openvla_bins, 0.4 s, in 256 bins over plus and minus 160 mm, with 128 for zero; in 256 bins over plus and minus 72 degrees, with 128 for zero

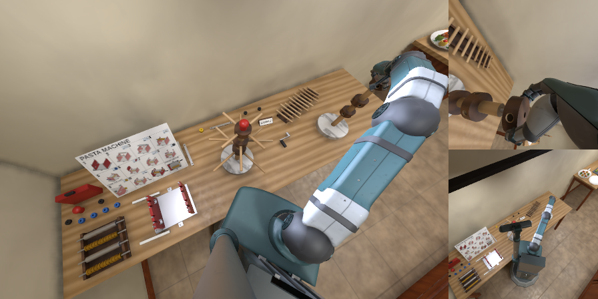R 727 -317 719, 63 32 71, -3 -90 43, 65, tips 15 6 124, 24 85 125, 6 85 125. Base. Camera 1737, 0 -43 -90

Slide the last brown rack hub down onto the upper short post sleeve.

128 136 146 128 128 128 132 128 128 128 128 128 128 128 128 128 128 128 128
